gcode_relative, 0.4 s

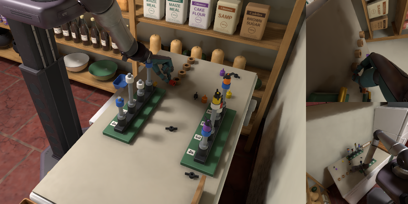R 471 177 43, 59 -11 -80, 23 97 3, 0, tips 15 40 124, 16 56 126, 7 44 67, -9 40 59, -21 40 54. Base. Camera 870 -681 739, -36 66 -66, 88 48 0

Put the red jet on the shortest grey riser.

G91 G1 X-4.2 Y7.0 Z12.0 A3.6 B15.1 C1.1 S0.0
M100 (middle) 0.1 0.6 -2.9
M100 (ring) 0.1 0.9 -1.1
M100 (little) -0.5 1.4 -1.9
